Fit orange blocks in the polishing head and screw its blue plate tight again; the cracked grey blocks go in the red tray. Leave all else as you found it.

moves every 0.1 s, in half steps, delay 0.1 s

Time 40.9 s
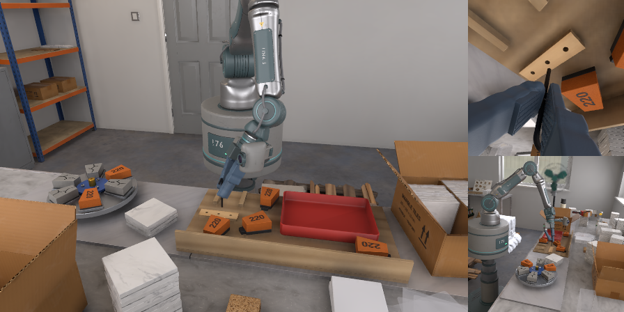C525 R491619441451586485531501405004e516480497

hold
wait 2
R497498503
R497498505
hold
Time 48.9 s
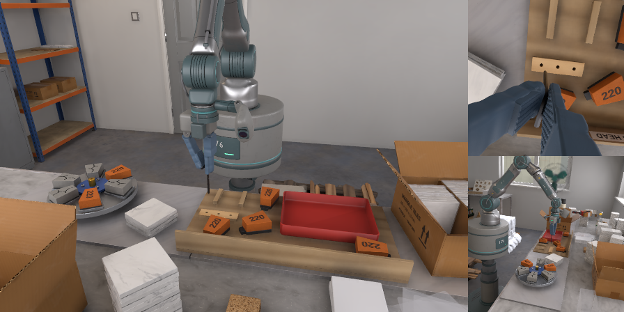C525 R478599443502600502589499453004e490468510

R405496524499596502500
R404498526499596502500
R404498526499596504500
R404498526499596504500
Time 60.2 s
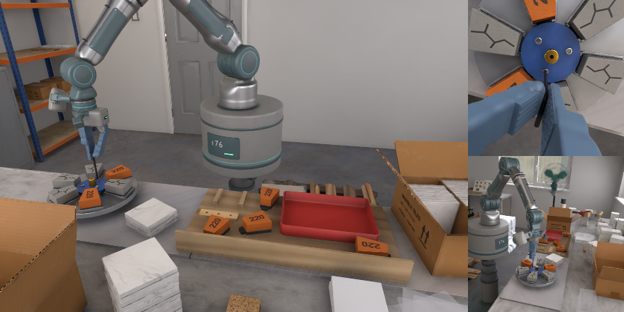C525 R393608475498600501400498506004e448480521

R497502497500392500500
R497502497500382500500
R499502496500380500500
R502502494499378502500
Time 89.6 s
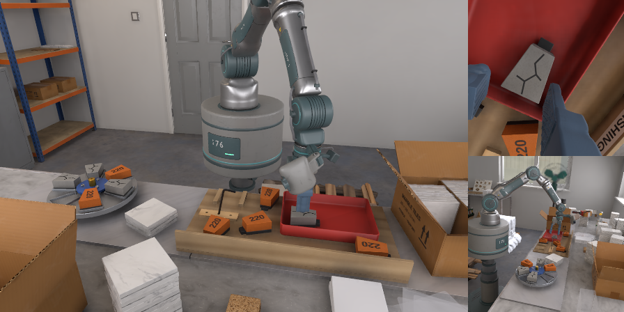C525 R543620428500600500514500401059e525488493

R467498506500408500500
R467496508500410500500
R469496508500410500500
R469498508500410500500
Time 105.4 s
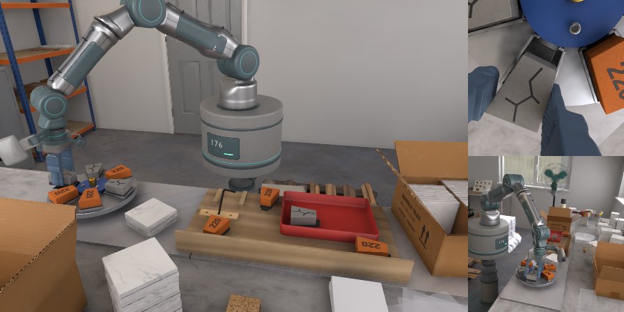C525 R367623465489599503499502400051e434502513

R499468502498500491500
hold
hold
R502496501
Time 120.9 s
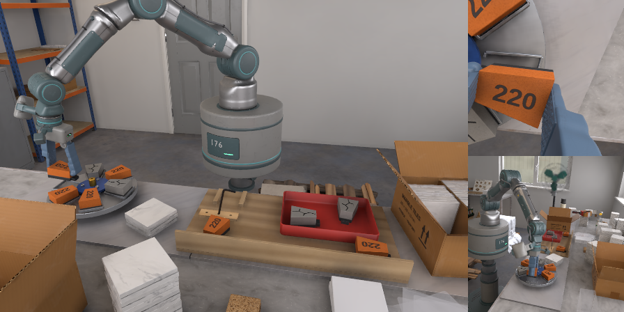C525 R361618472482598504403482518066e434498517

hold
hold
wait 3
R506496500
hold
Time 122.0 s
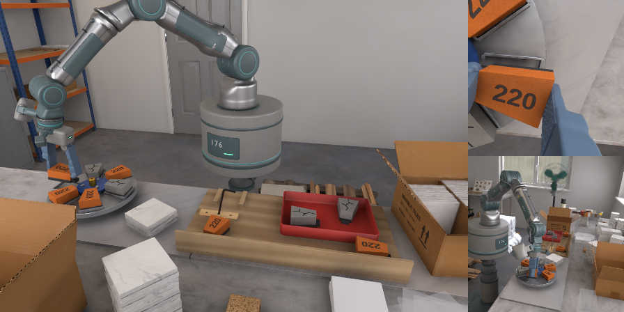C525 R361619472482598504403482518066e434498516

R502522499
R505514497
R506506502
R507500506
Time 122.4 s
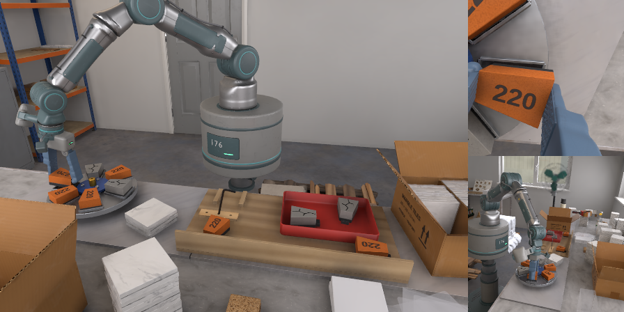C525 R362623471482598504403482518066e433500515

R505498503
R505498497
R505498497501500498500
R505500503
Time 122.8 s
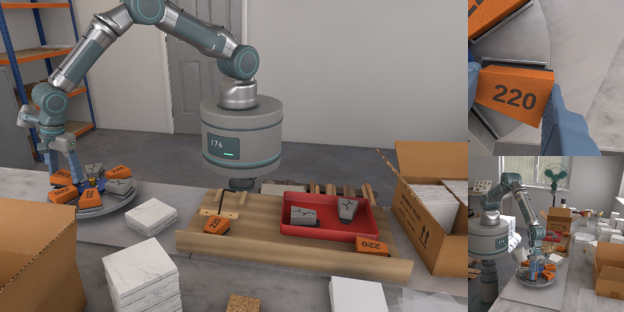C525 R362623471482598504403482518066e433500515

R505500503499500498500
R508502500499500498500
R509502498499500496500
R511502499498500493500
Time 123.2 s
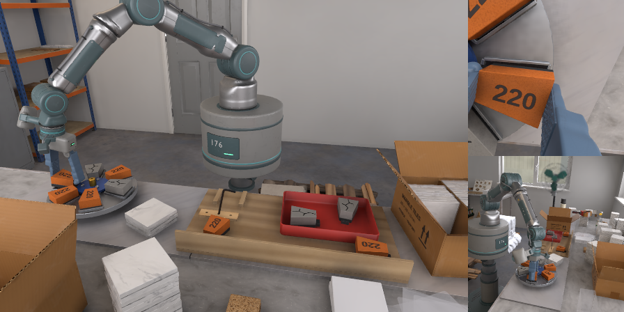C525 R363624472484599503403484518066e433501515

R511504499498500491500
R510504501498500491500
R506504500499500489500
R504506501497500487500
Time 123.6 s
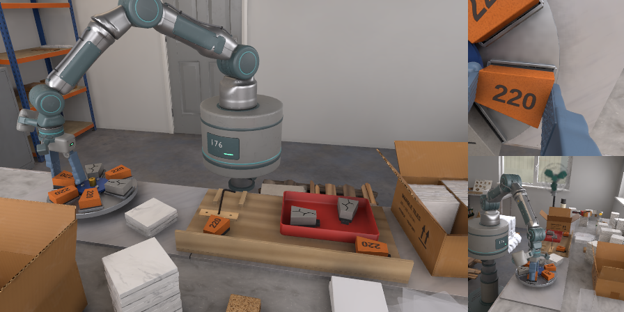C525 R364625471491600502402491518066e431503516

R501508502498500485500
R501508502497500487500
R501504502498500491500
hold
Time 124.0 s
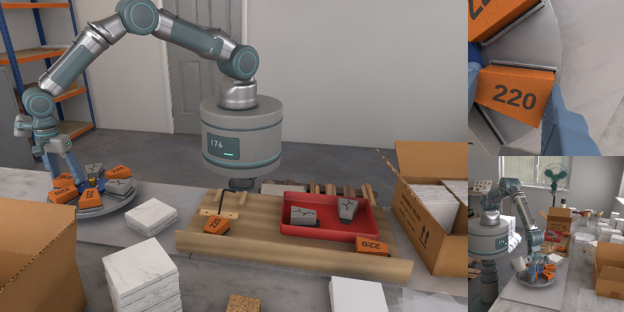C525 R364627471502600500402501518066e428508516

hold
R502498501499500502510
R502498501500500500508
hold
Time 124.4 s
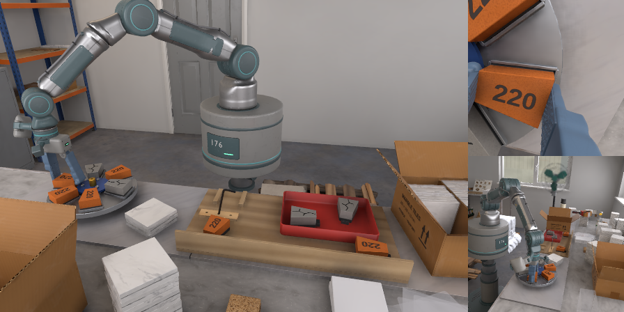C525 R364628471501600500402501518076e428508516

hold
R502496501499500502500
hold
R502492501
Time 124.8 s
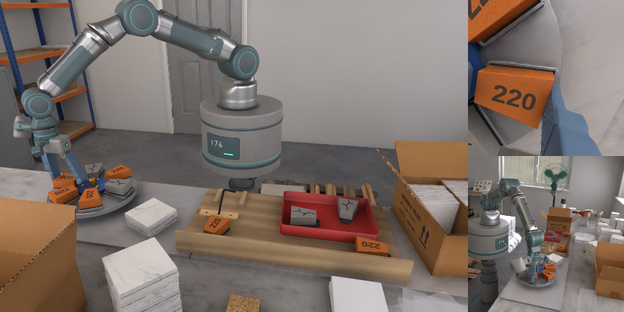C525 R364628471501600500402501518074e428508516

R501478502
R499458502
R506434502500496500500
R515426498500486500503
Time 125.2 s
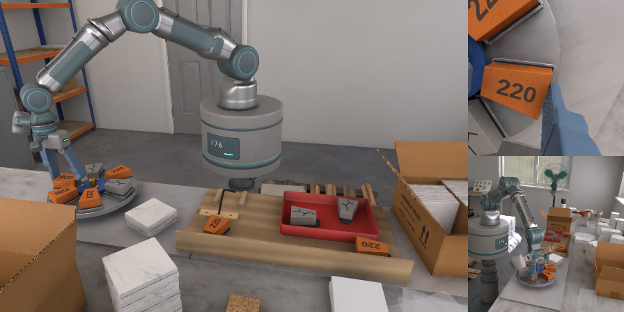C525 R363621471501600500401501517074e429504518

R536446495500454500503
R554478492500424500503
R563496490500406500503
R563498490500404500500
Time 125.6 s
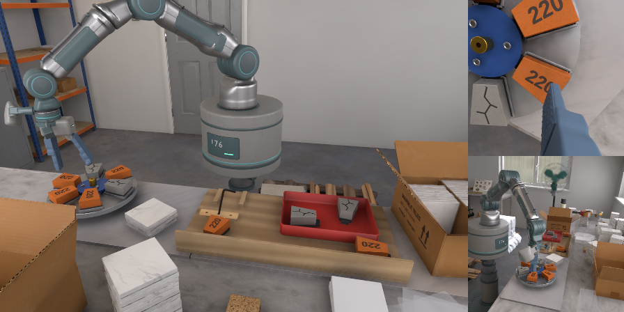C525 R372614470501600500404501473077e435496518

R562496492500404500500
R563496490498404499500
R563498490498404499500
R563498490500404500500
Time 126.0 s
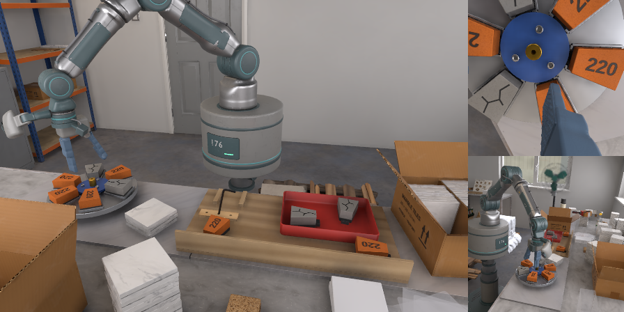C525 R384614467501600500442500419077e441490516

R563496490500404500500
R563496490500404500500
R562498492501404498500
R564498492501404498500
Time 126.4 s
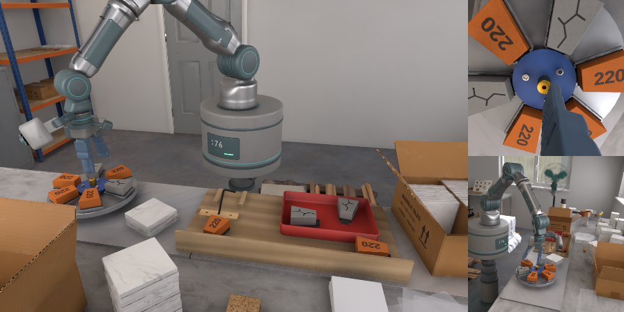C525 R396614465500600500505500400077e447486515

R563498490499404498500
R563496490498404499500
R563496490500404500500
R563496490500404500500
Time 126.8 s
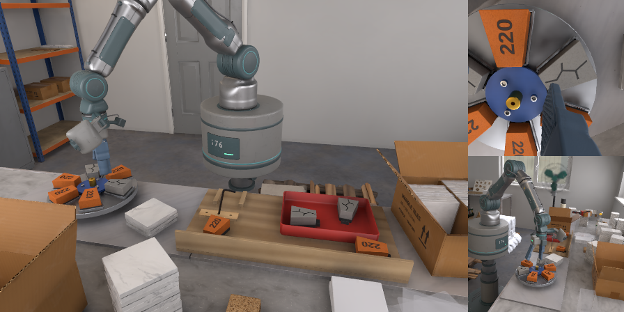C525 R408614463500600500566500425077e453482513

R562498492501406498500
R560500493501410498500
R549510494500434500500
R535520495500462500500
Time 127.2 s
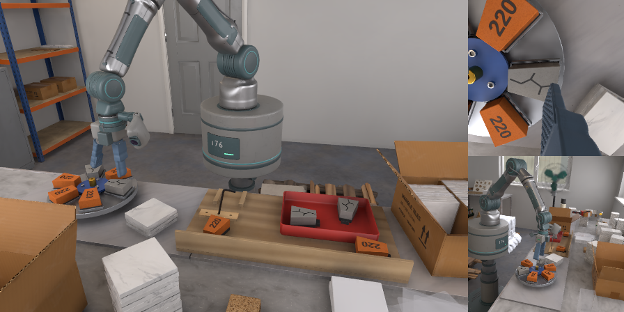C525 R419615461500600500597500475077e459479512

R518518496
hold
hold
hold
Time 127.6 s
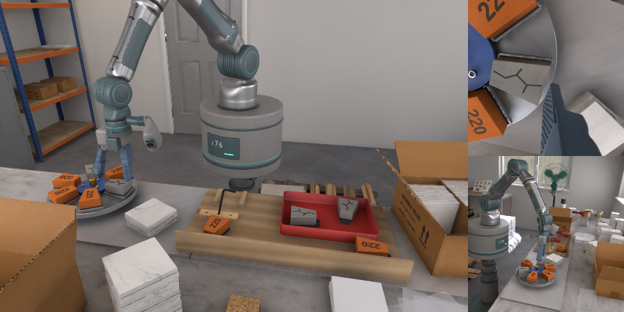C525 R422617460501600500598499481077e459480510

R501498502
hold
R501500504
hold
R499498502
hold
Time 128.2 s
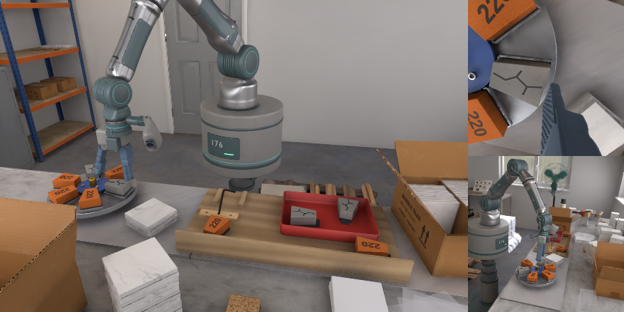C525 R421618461501600500598499481077e459481510

hold
R501498502500498500500
R503506503
R503520503
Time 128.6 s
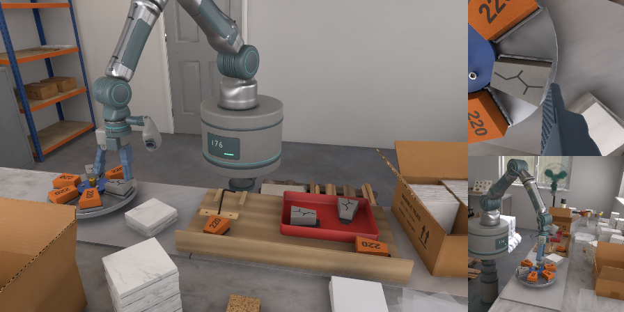C525 R421618461501600500598499481077e459481510

R503532503500498500500
R501534502
R501530502
R499524502
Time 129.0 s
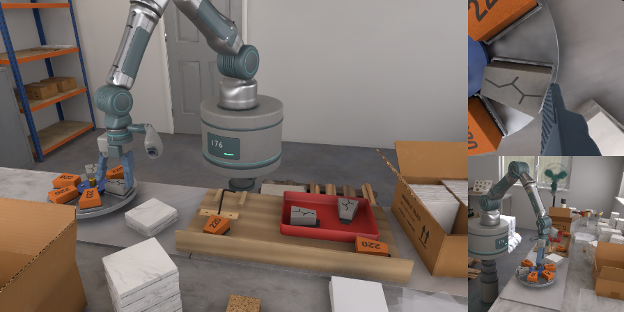C525 R421625461501600501598499482077e457485508

R499516502
R499506502
hold
hold
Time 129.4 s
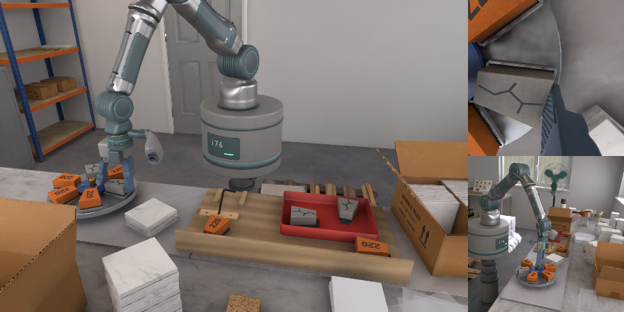C525 R421627461501600500598499482077e456486507

R502498501500500500460
R500498500500500500460
R500498500500500500460
hold
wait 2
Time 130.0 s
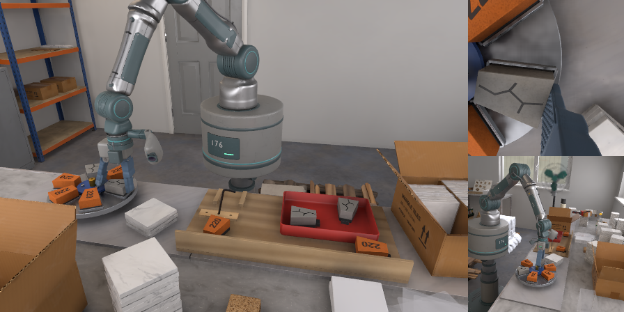C525 R421627461501600501598499482077e455486507

hold
hold
R501498502498500499490
R501498502498500499490
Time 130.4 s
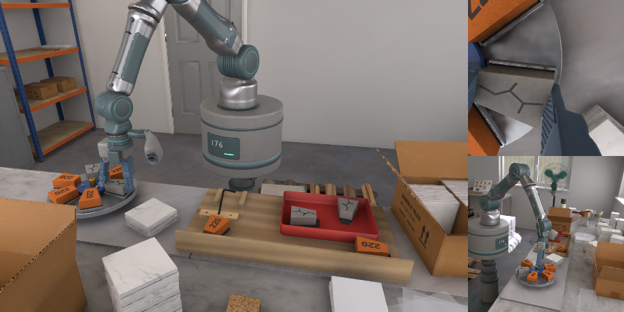C525 R421627461501600500598499482066e455486507

R501498502500500500490
hold
hold
hold
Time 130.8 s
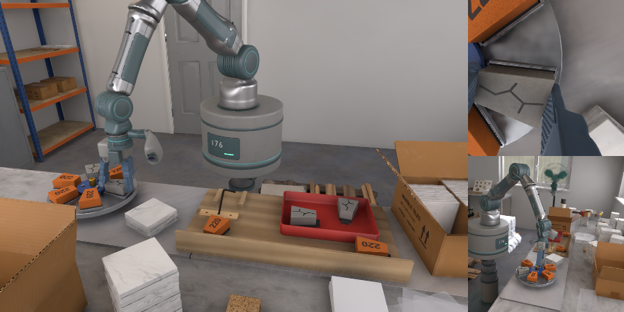C525 R421627461501600500598499483066e455486507

hold
R501492502498500493500
R499488502497500487500
R499486502496500482500
R502486501498500485500
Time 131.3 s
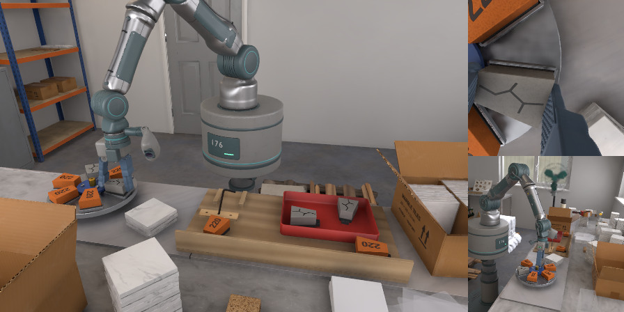C525 R421626461507600499598493483066e454486508

R506490500497500489500
R511492499498500491500
R515492500500500494500
R515492500
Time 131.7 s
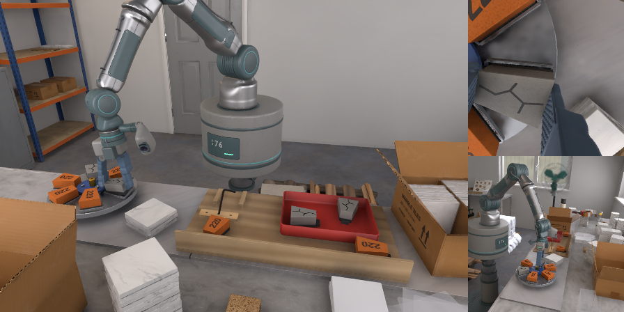C525 R422625461515599498597485483066e452487509

R515486500
R513478499499500504500
R509466498500500508500
R506462500501500513500
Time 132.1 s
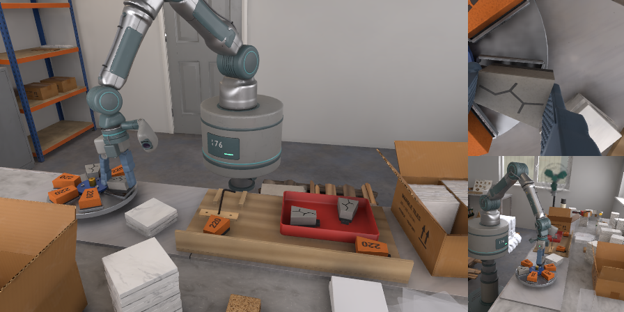C525 R424621461514599497598486483066e455484510

R504470501502500509500
hold
hold
hold
